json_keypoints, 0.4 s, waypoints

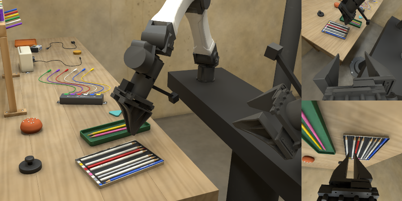R 432 31 61, 51 15 -85, -28 96 0, 15. L 252 266 192, 36 -71 -60, -76 -60 25, 75. Camera 644 838 489, -28 -88 -38, -95 30 2
{"right": {"points": [370.6, 12.8, 162.1, 436.9, 14.2, 60.6, 427.1, 48.0, 60.7]}, "left": {"points": [208.9, 351.7, 264.6, 215.6, 238.0, 203.8, 288.3, 294.6, 180.3]}}

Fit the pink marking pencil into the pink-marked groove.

{"right": {"points": [369.3, -85.5, 149.7, 435.4, -85.8, 47.9, 426.5, -51.7, 48.2]}}
